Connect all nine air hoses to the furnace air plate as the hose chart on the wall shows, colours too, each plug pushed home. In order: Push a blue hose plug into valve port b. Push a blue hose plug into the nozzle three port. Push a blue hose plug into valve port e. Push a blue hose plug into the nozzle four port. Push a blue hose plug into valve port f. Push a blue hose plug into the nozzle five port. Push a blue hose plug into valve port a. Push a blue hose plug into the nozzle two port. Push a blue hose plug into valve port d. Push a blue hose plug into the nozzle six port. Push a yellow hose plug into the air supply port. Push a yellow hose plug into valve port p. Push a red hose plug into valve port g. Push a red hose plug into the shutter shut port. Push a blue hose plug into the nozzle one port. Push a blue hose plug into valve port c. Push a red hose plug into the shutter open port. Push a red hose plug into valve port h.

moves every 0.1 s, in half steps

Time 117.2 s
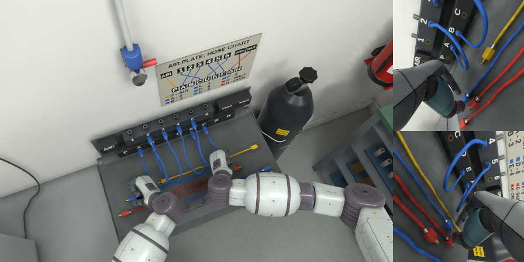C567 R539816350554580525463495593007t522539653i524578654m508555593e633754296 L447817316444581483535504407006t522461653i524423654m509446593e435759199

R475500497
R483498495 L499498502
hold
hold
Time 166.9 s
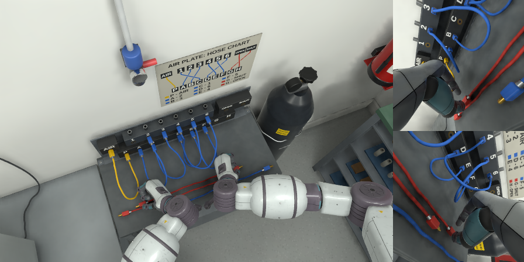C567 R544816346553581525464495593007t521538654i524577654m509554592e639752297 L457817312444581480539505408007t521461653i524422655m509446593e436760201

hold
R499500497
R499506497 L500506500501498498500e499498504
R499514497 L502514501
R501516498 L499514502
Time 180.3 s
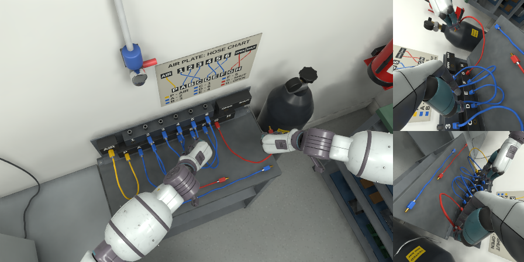C567 R575779365512576564404525487000t520544653i524574655m509556578e695699294 L497781349464580547425505434007t522462654i524422655m509446592e424731223

R474506517500488489500 L404494449500478500500e455486430
R472504517501486492500 L402492448500478500500
R474506516501486492500e470496527 L403496446497478501500
R474504516502488490500 L404492449499478502500
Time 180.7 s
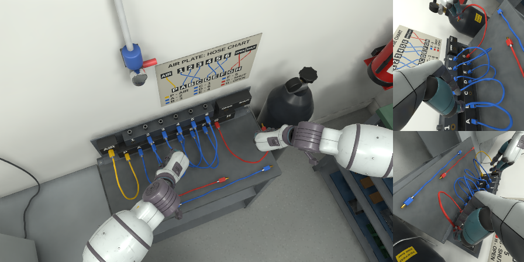C567 R570780369510575566408532478000t520544653i524574655m509556578e688699299 L477780338457581541437505423007t522462654i524422655m509446592e415728208

R475504520500488489500 L405492451499478502500
R471508523499488491500 L413496452500480500500
R471508534500490494500 L423492461500482500500
R472516543500494494500t504516495 L444496469499486502500e483480463
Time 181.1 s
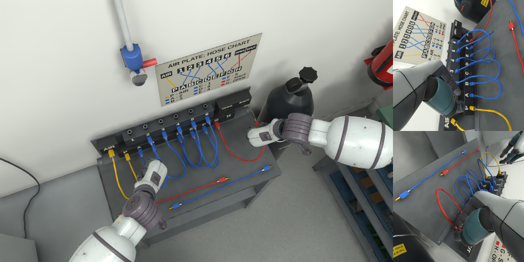C567 R564782375510574566412537471000t520544653i524574655m509556578e681699305 L459778328452581534448505415007t522462654i524422655m509446593e409725194

R472520553500496496500 L461498480499490502500
R472520560t504518494i503480493 L480498492
R476520559500498500500 L493500497
R480514550t504522492i504477491
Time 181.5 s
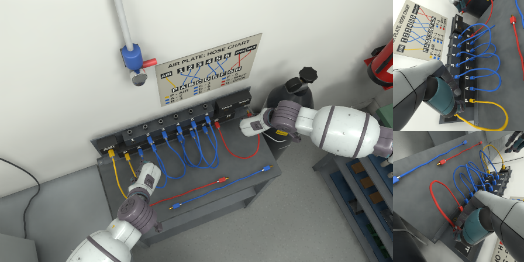C567 R558786387510574566413539469000t520544653i524574655m509556578e671702310 L455778326451580533450505413007t522462654i524422655m509446593e408723190

R485508537t504526490i504473489
R491504522t505530488i505470486 L500500500
R495504513t505523491i504476490m500500499
Rt504516495i503482494
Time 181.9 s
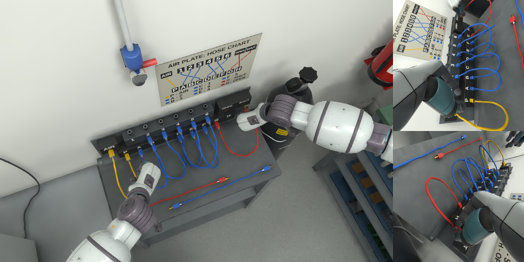C567 R556787391510574566413539469000t519544653i524573655m509556578e666703312 L455778326450580533450505413007t522462654i524422655m509446593e408723190

R499500502t505517495i503483494
hold
Rm500500501
hold
R500502504
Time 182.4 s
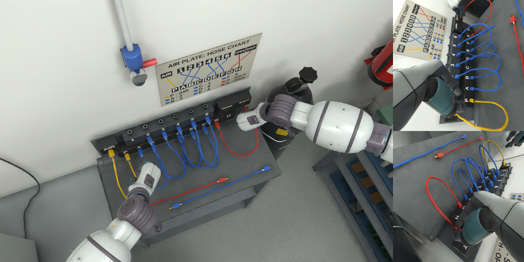C567 R556787392509574567413539470001t520544653i524574655m509556578e666703312 L455778326450580533450505413007t522462654i524422655m509446593e408723190

R499506508
R498506510499498497500e489494506
R496504509
R496498509500500500500
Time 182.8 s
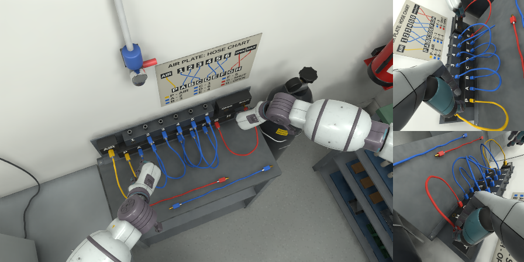C567 R556788393510574566414539469001t520544653i524574655m509556578e664702314 L455778326450580533450505413007t522462654i524422655m509446593e408723190

R497500507
R498498510
R497498512
R497500512t504519493i503481493
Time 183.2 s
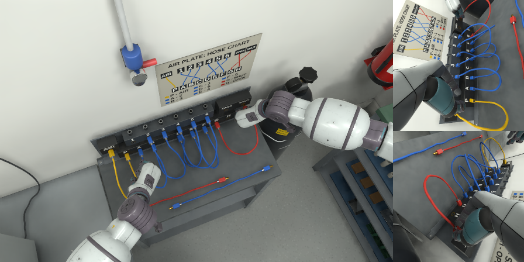C567 R555788395510574566413539469001t521544653i524574655m509556578e663703314 L455778326450580533450505413007t522462654i524422655m509446593e408723190

R497500514t504523491i503478491
R496500516t504527490i504474490
R496500520500502500500t505530488i505471487
R497500518t506535485i507466484
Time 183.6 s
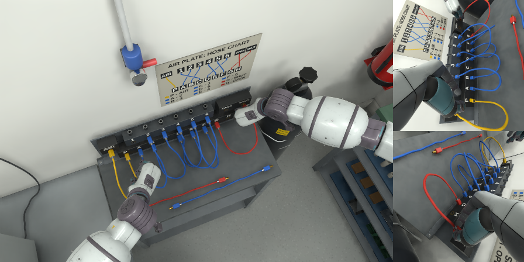C567 R555788397510575566413539469000t521544653i524573655m509556578e661703315 L455778326450580533450505413007t522462654i524422655m509446593e408723190

R498500521t506537484i507465483
R497502523
R498502527t504537483i506465483
R501504503500500500500
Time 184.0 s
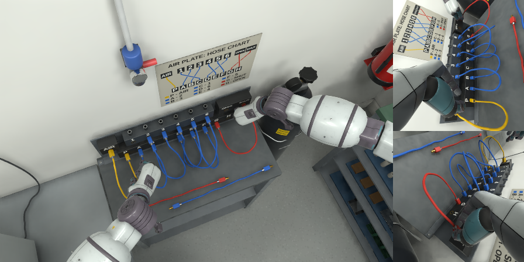C567 R554787398510575566413539469000t522544653i524573654m509556578e660703315 L455778326450580533450505413007t522462654i524422655m509446593e408723190

R505504498
hold
hold
hold
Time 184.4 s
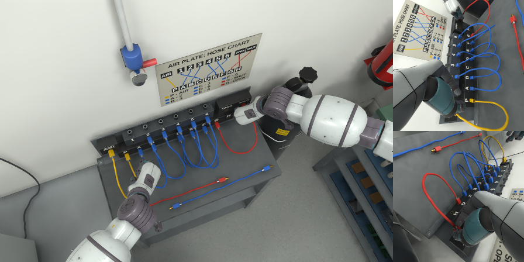C567 R554788398510575566413539469000t520545653i525574655m509556578e661703315 L455778326450580533450505413007t522462654i524422655m509446593e408723190

hold
R504500500502502501500t505528489i505472488
Rt501510497i501490497
R502494494t501500500i501500500
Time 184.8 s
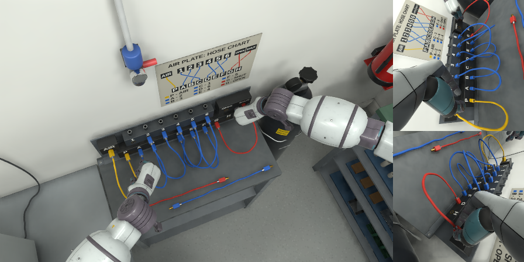C567 R554788398510574566413539470000t519545653i524574655m509556578e661703314 L455778326450580533450505413007t522462654i524422655m509446593e408723190

R501488487t501499500i501500500
R499476476t501499500i501500500
R499466465500502500500t500499500i500499499 L503498497500498500500
R503464454501508503500t500497500i500501499 L509500493500494500500
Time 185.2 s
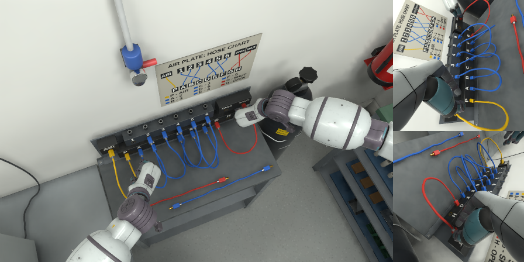C567 R555783393511574566413539471002t520544653i525576655m509556578e664702314 L455778326450580533451505413007t522462654i524422655m509446593e408723191

R506472447502516505500t501495500m500499506 L514502491500490500500
R513482441503524508500i499501500m500500507 L522504487500484500500
R519490441503530510500m500500507 L527502485500480500500
R525500439504534510500m500500503 L531504482500478500500
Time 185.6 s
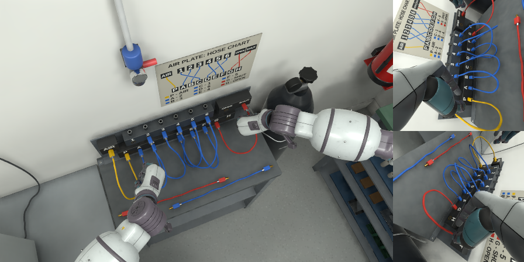C567 R557779381517573566407535486007t521539653i524577655m509555585e672702309 L459779324448581527460505409007t522461654i524422655m509446593e410727192

R524502441504538510500m500500503e534516475 L533502481500478500500
R526502441506538511500m500500503e531518476 L534504479499476502500
R524500441506538511500e529520477 L533504481499476502500
R526506439504538510500m500500503 L533506481499476502500
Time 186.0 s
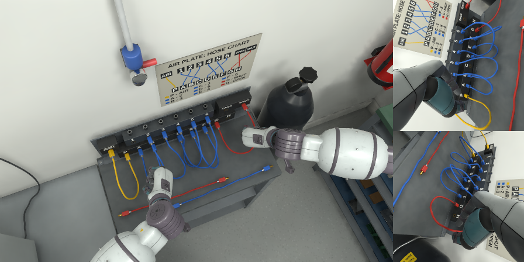C567 R563780368529573562405527513007t521539653i524577655m509555589e679706304 L466779319444581518475505403007t522461654i524422655m509446593e414734197

R526502441506538511500m499500503 L533502483499476502500
R527506444506538511500 L533506481500476500500
R526510446504538510500m500500502 L533510481500476500500
R523516453504538510500 L533516483499476502500
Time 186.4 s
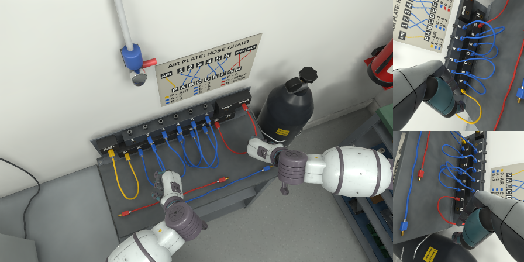C567 R569780356539574555410518540007t521539653i524577655m508555591e683712299 L472780315442581509492506400007t522461654i524422655m509446593e421741202

R520526461504538510500m500499501 L534526486499476502500
R516540472505536509500 L535540488499476502500e544538535
R513546479507536509500 L536546491499476502500
R511552483506538511500i500501500e475542497 L538552491499476502500
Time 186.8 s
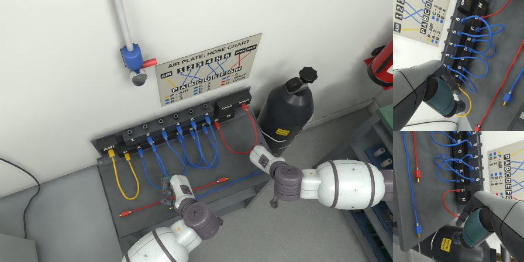C567 R573787349546576546423509563006t521539653i524577655m508554593e681720297 L479788312441581499510505401007t522461654i524422655m509446593e429749208

R510554485504538510500 L538554491498476499500
R512552487505538509500 L535552493500476500500
R512556487505536509500 L533556492499478502500
R510562491505534509500 L528562494499478502500
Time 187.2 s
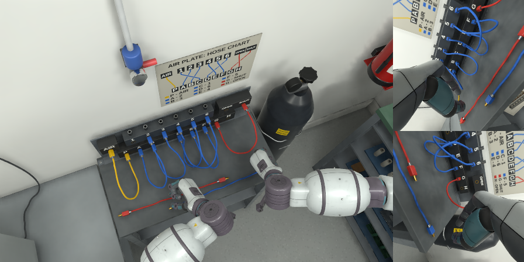C567 R576799346551578535443501582007t521539653i524577654m508554593e676729296 L487799309442581488527505404007t522461654i524422655m509446593e440759212

R506566496505530509500 L522568498500480500500e545532512
R502568501504524506500 L514568503500486500500
R500562504504518506500e474532494 L506560507500490500500
R499548504 L500548504500494500500
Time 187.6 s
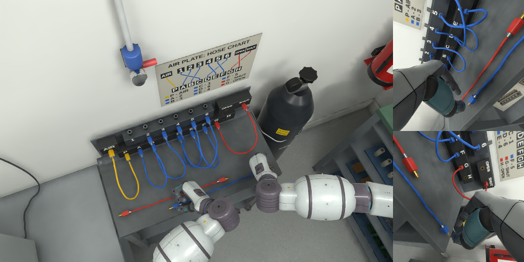C567 R577812346553580527459496591007t521539653i524578655m508554593e671738294 L490813309444581481538504408007t522461654i524422655m509446593e449765214

R499530504502504501500 L499530504
R497516501 L499514502
L500506500
hold
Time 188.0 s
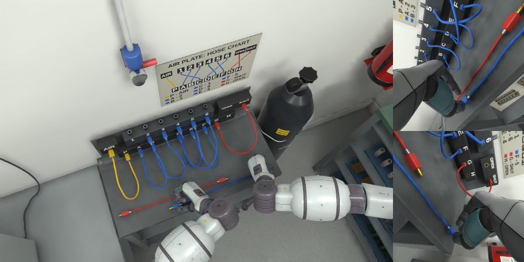C567 R577816346553580527461495592007t521539653i524578655m508554593e669740293 L490817310444581481539505408007t522461654i524422655m509446593e450766214

hold
R500508500499498502500 L503508499
R499516502 L503516499
R500520500 L503522499
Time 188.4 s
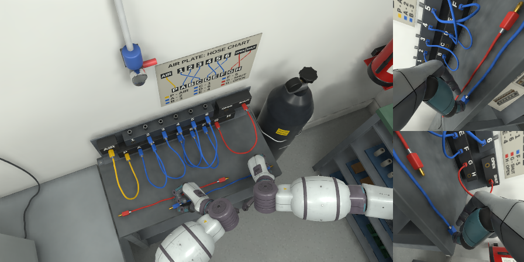C567 R577818346552581527460495592007t521539653i524578655m508554593e669741293 L490819310444581481539505408007t522461654i524422655m509446593e451766213

R498518499 L500518500
R500514500 L500514500
R499510502 L500510500
L502506501
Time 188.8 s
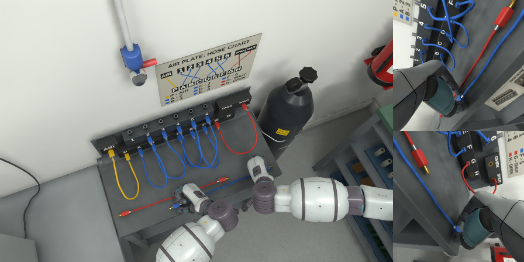C567 R577821346552581527460495592007t521539653i524578655m508554593e668742292 L490822310444581481539505408007t522461654i524422655m509446593e451767213

hold
hold
hold
Rt501502500i500498500 Lt500496500i500503500
Rt500504501i500497501 Lt500494500i500505500
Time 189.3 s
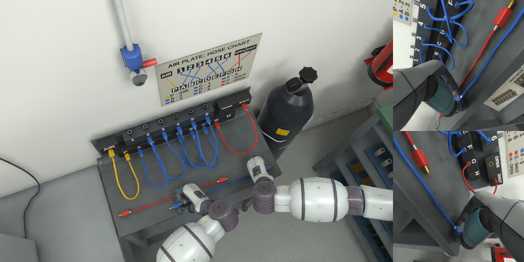C567 R576821346552581527460495592005t521540653i524577655m508554592e668742292 L490822310444581481538505408005t521460654i524424655m509446593e452767213

Ri500497500
Rt500504500i500495500 Lt500499500i500501500
Rt501506498i501493498 Lt501486495i502513495m500500499
Rt502520493i503480493m500500497 Lt503472489i505527489m500500496
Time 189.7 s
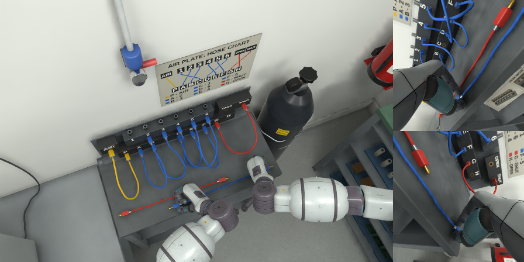C567 R576821346552581527460495592002t521542653i524574655m508554592e668742292 L490822310444581481539505408001t521457653i524426655m509446592e452767213

Rt504533486i506468485m500499496 Lt504467486i506531486
Rt505537484i507464483 Lt504475490i504524490m500500496
Rm500500496 L500500500t504482494i503518494m500500496
Rm500500496 Lt504485495i503516495m500500496
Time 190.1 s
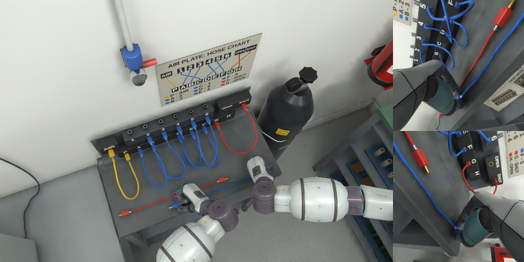C567 R576821346552581527460495592000t520544653i525573655m508554587e668742292 L490822310444581481539505408000t520456653i524426655m509446587e452767213

R501496498t507536484m500500496 L500494500m500500496
R501486496m500500496 L501484496t503484495m500500496
R501476496 L501476496e490490504
R501472496m501500496 L502474494m500500496
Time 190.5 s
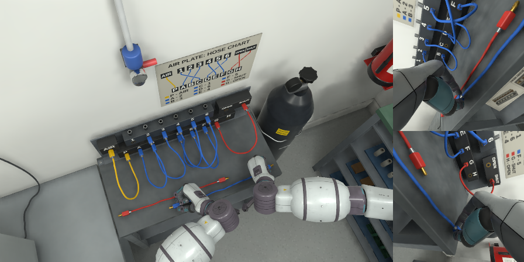C567 R577818346552581527460495592000t520544653i525573655m508554583e669741292 L491818309444581481538505408000t521456653i525426655m509446582e451767213

R501478496 L500480496
Rm500501497 L499492497500500500500
L500498500t503484495m500498498
hold
Rt508536484m500501499
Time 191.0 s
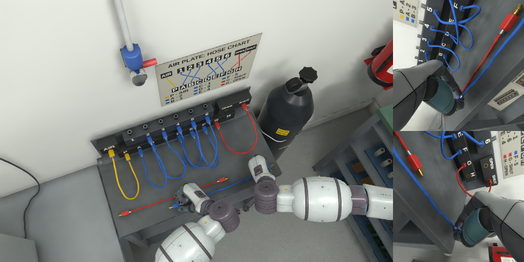C567 R577816345552581527460495592000t520544653i525573655m509555580e670740292 L491817309444581481538505408001t521456653i525426655m509444578e450766213

hold
R501494498500498500500 L500494500
R501484496500496500500 L501482498500502500500
R500466494500492500500e517476507 L503464499500506500500
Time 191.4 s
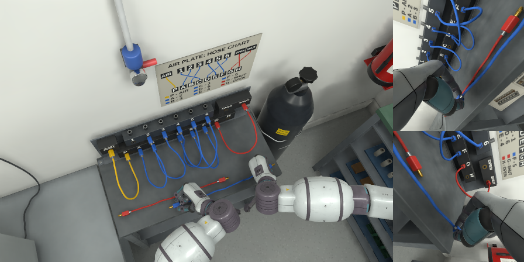C567 R577814345552581528458495591000t520544653i525573655m509556579e671740292 L491814309444581482537505407001t521456653i525426655m509444578e449766213

R496448490500486500500 L503448499500510500500
R488434487498480499500 L496434500500512500500
R478428485498474499500 L489428500500516500500e461466501
R461432484500470500500 L477432497500520500500t504482494i502518493e449460493
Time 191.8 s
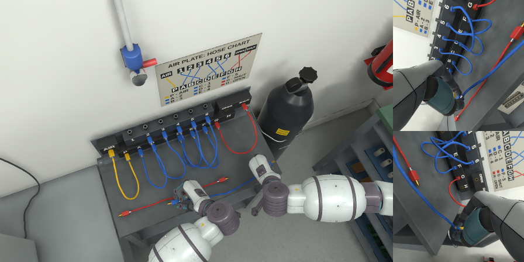C567 R573800343547581536444495583000t520544653i525573655m509556579e676733294 L490800309442581488527506404001t521456653i525426655m509444578e444761213

R443442486500466500500 L464440498498522499500e443458481
R432452486498464499500 L453452498498522499500t505478492i503522491e439456469
R425456489500462500500 L446454500500524500500t505474490i504525490
R423460488499462502500t509536484e482480523 L447458498500524500500t506471488i505528488
